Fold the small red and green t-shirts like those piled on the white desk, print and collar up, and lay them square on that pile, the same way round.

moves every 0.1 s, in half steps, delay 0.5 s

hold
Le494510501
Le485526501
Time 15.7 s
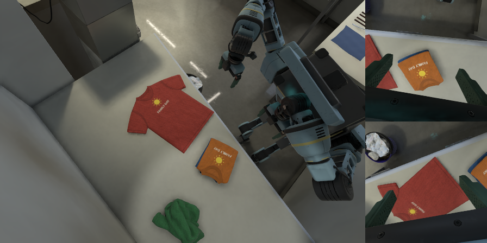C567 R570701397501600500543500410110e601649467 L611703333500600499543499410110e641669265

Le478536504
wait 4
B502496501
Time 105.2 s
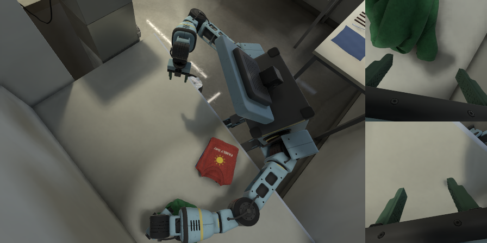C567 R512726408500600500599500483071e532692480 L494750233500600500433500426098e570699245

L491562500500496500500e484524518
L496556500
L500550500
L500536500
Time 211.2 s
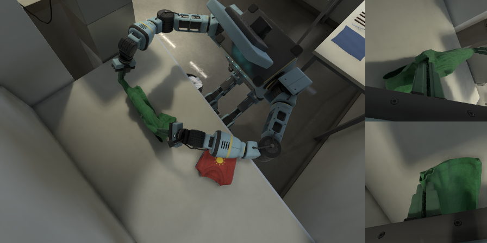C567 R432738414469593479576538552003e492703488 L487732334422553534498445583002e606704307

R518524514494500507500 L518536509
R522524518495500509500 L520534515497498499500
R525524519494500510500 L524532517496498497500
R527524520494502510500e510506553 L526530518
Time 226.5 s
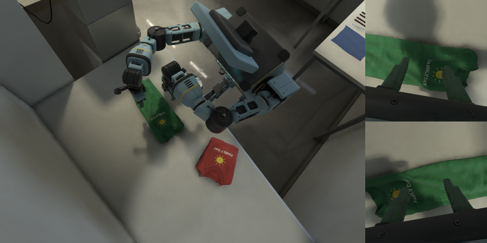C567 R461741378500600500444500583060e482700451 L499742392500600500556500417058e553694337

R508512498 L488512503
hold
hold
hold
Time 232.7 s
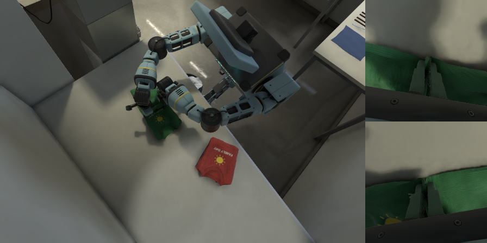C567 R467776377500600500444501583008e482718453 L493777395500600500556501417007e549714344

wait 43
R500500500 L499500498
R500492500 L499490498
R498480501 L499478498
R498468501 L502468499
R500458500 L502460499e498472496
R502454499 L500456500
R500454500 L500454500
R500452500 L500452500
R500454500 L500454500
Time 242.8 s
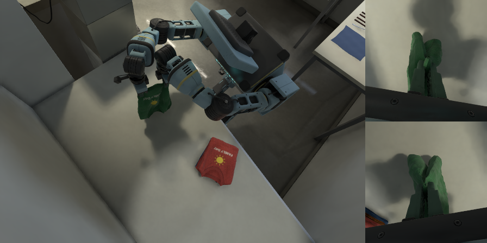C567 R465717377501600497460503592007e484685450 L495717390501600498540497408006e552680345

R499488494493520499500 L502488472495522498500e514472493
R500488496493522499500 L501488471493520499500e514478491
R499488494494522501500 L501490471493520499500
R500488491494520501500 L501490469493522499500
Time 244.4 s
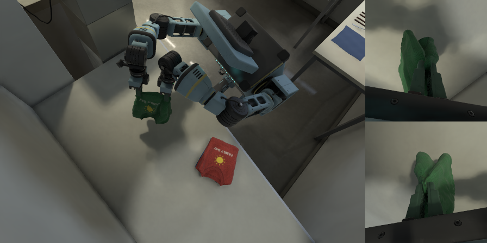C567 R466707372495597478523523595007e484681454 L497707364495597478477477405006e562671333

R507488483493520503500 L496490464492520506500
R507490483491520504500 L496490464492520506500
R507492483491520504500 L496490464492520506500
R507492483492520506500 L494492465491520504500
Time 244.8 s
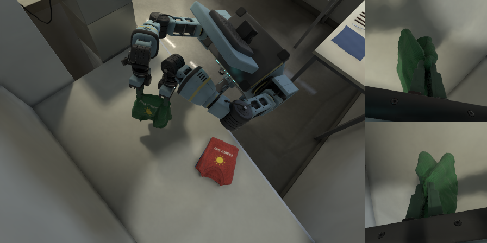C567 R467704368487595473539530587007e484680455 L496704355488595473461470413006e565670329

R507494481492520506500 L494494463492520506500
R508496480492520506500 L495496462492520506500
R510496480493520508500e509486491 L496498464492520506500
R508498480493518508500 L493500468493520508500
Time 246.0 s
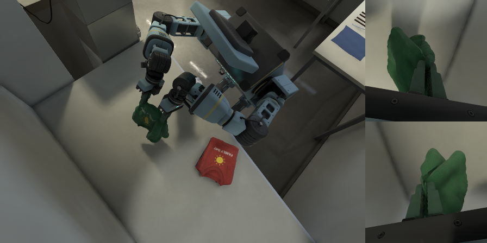C567 R472701357464587467565549559007e488675449 L493702334464587467435451442006e578672314

hold
hold
B499504506
B497510517
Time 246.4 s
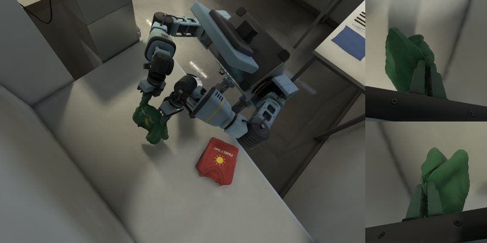C567 R472701357462587467566550556007e488675448 L493701332462587468434450444006e579673313

B494517530
R507498497501500502500 B492523540
R505498497 B490527548
B489530554
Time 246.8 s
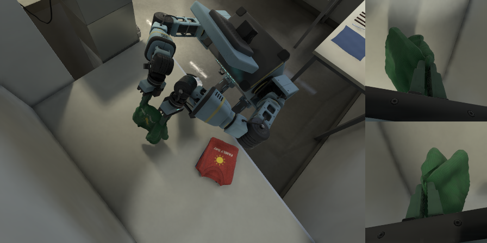C567 R472701356462587467566550556007e489675447 L493701332462587467434450443006e580673313

B488532557
B488533558
B488531555
B489528550
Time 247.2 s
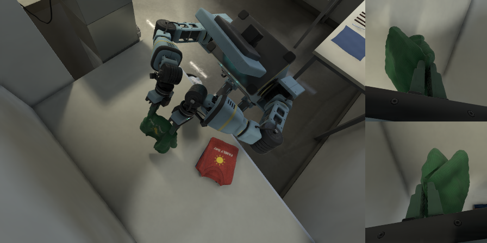C567 R488701338466587464560550563007e496675427 L511701316466587464440450437006e602673304

B491523542
B494518532
B496512520
B499505509
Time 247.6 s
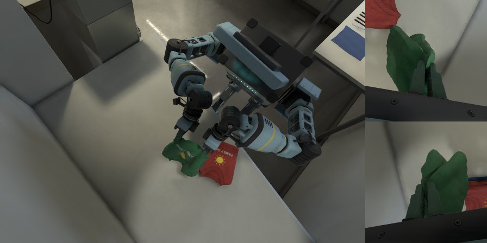C567 R520701309472587459548550572007e512675399 L546701291472587459452450428006e638673296

hold
hold
hold
hold
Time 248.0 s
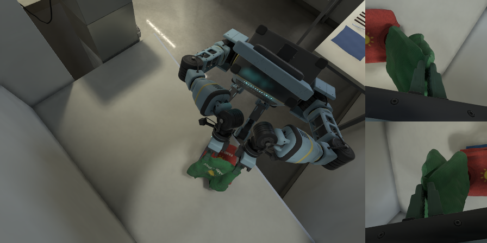C567 R544701293477587456539550577007e524675384 L573701279477587456461450423006e660673294

hold
hold
R498500501 L498500501
hold
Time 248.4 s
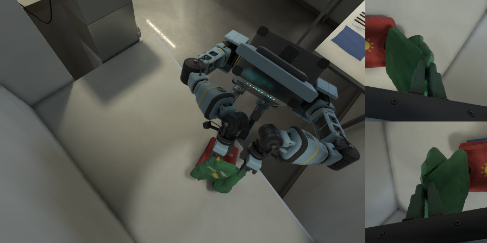C567 R544701293478587455539550577007e524675383 L573702278478587455461450423006e660673294

hold
hold
hold
hold
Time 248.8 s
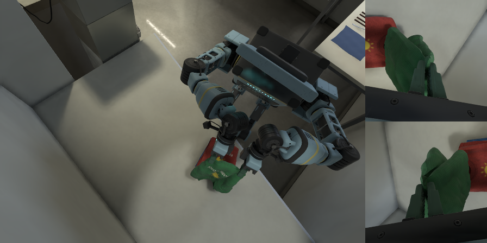C567 R545701293478587455539550578007e524675383 L574701278478587455461450422006e660673294

hold
hold
R499500498
R497504495 L498504496
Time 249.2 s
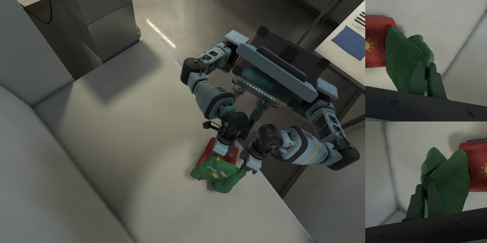C567 R545701293478587455539550578007e524675383 L574701278478587455461450422006e660673294

R498508492498500501500 L498508490498500501500
R496510486496500502500 L495510485496500502500
R495512485496500502500 L494512483496500502500
R493516481496500502500 L493514481497500504500
R492518479495500503500 L492516479495500504500
R492520479495500503500 L492518479493500503500
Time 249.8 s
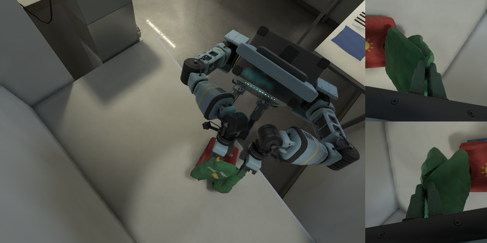C567 R544702292477586455539551577007e524676383 L573702277478586455461450423006e660673294

R493520481495500503500 L493520481495500503500
R493522486495500503500 L495522485495500503500
R495524489493500503500 L497524488493500503500
R497524495494500505500 L497524495494500505500
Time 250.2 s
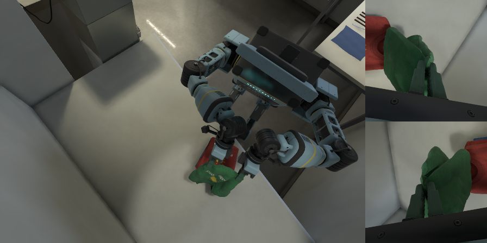C567 R543705287476584452538554575007e524678381 L572706272476584452463446425006e660675293

R502524499495500503500 L498524501495500504500
R505522506496500502500 L503520507495500503500
R506518513495500503500 L506516513
R509512518 L510512517496500502500
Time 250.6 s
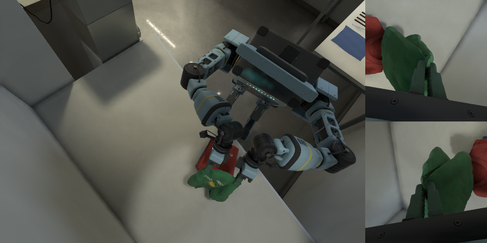C567 R542710284474582449537557573007e524681381 L571710269474582448463442427006e660678292

R510510522496500502500e487496515 L512512521496500502500e513494498
R513508523496500502500 L514510524496500502500
R514506524496500502500 L512506525495500503500
R512508525496500502500 L512508525
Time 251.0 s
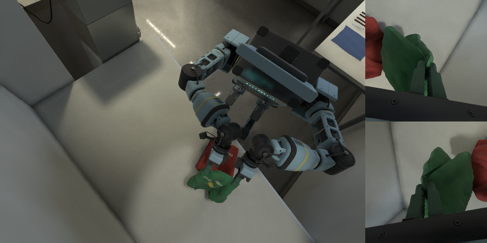C567 R543715285473579445536561571007e521684382 L571715271473579446464439429006e662681291

R512508525496500502500 L512508525496500502500
R511508523496500502500 L514508524496500502500
R513510523496500502500 L514510524497500504500
R513512523496500502500 L513512523497500504500
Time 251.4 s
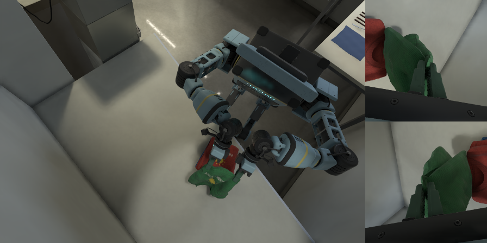C567 R545717290472577443535564569007e518684385 L574717276471577443465436431006e664680291

R514512524496500502500 L513512523496500502500
R512512525 L512512525496500502500
R511512523496500502500 L512512525496500502500
R512512521 L511512523496500502500
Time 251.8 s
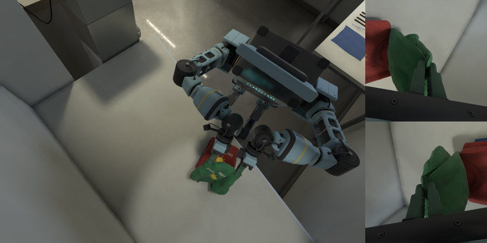C567 R548719296470575441534566567007e516684388 L577719282470575441467434433006e666680290

R512512521496500502500e494496510 L510512522
R509510520 L509510520496500502500e498498501
R509506518499500503500 L509508518e499492503
R507506514498500501500 L507506514e498498501
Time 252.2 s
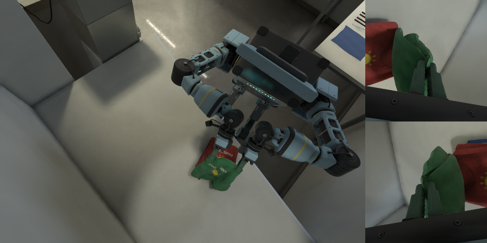C567 R551722302469573439533569565007e513685390 L580722287469573439467431435006e667681290

R508506512498500501500 L508506512e498500501
L503502505498500501500e498500501
R501502502
hold
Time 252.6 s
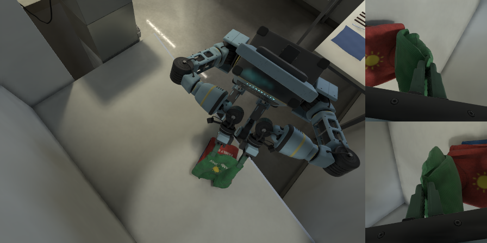C567 R553724306468571437532570564007e513685391 L582724291468571437468430436006e667681290

hold
hold
hold
hold
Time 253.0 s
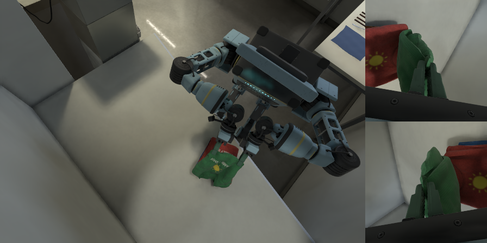C567 R553725307468571437532571563007e512685392 L582725292468571437468429437006e667681290

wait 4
R503502505 L503502505
R504506509498500501500 L505506511
R506508513 L507508514498500501500
R510510515498500501500 L508510516
R511512519 L509512518498500501500
R512514521498500501500 L509514520
R510516522 L511516523496498502500
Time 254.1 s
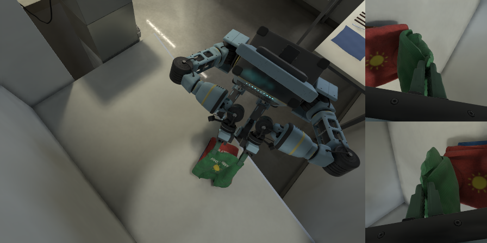C567 R554725308468570437532571563007e512685392 L583725294468571437468429437006e666681290

R513516523498500501500 L513516523
R513514523496500502500 L513514523498500501500
R513514523 L511514523498500501500
R510516522498500501500 L511516523498500501500
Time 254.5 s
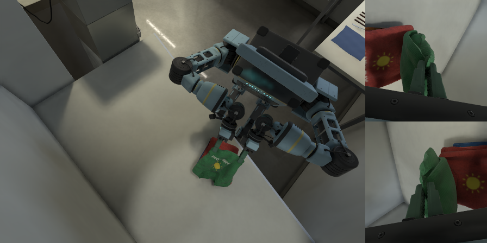C567 R556728312467569436531572562007e511686392 L585728297468570436468428438006e665682290

R510518522498500501500 L510518522496500502500
R510520522496500502500 L511518519e491502500
R510520517 L511520519496500502500e489500501
R510520517496500502500 L509522518
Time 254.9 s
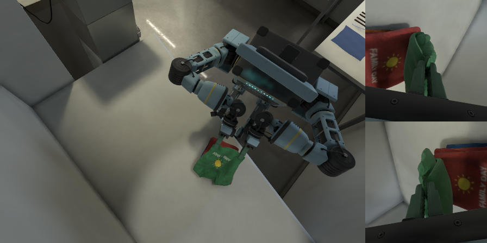C567 R559731317467568435531573561007e511688392 L587731303467568434470427439006e663684290

R509522518496500502500 L509524518496500502500
R508522516496500502500 L508522516497500504500
R507524514496500502500 L508522516497500504500
R509524514497500504500 L507524514496500502500e477500508
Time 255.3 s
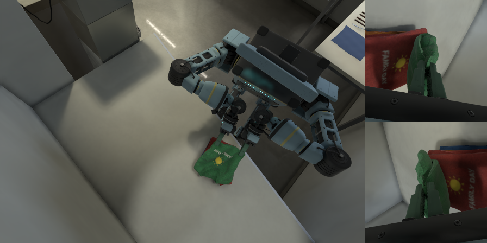C567 R561736322466566433530575559007e510690392 L590736308466566433470425441006e660684290

R510524515496500502500 L509524514496500500500e477484511
R507526514496500502500 L507524514496500502500e477494508
R506526513495500503500 L507526514496500502500e477510507
R507526510495500503500 L506526513495500503500e475498508
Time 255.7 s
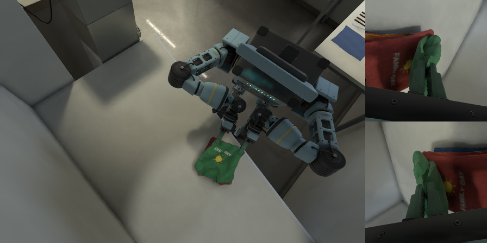C567 R563741325465564431529577557007e510694391 L591741311465564431472423443006e657688290

R505524511495498503500e506512493 L507524510495500503500e471490514
R504520509 L504520509496500502500e477496511
R503520507496500502500 L503520507496500502500e482508504
R505518506 L504518505e486510504
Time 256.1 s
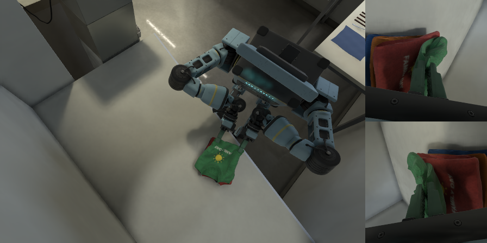C567 R564746328464561429528579554007e511697389 L593746314465561429473421445006e652687292

R503514505 L502512504498500501500e490512502
L502506504e496510500
R500500500498500501500 Le496498502
hold
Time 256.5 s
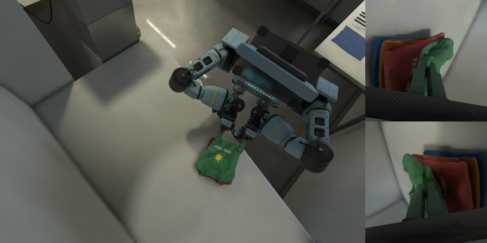C567 R565751330464558427526582552007e512700388 L594751316463558427474418448006e647687294

hold
hold
hold
hold
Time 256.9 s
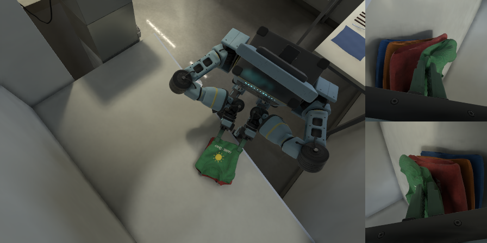C567 R565752331463557427526582551007e513702387 L594753316463557427474418449006e645688295

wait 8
R501506502502500499500 L501506502
R503510505504500498500 L503510505504500498500
R503512507505500497500 L503512507505500497500
R503510507507500497500 L503510507507500497500
R503506505
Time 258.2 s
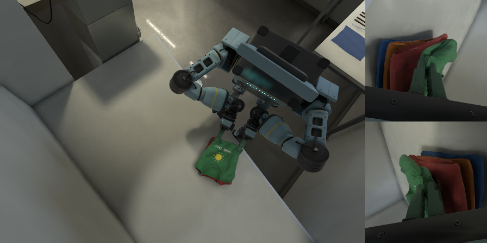C567 R565752331463557427526582551007e513702387 L594753316463558427474418449006e645688295

R501502502502500499500
hold
hold
hold
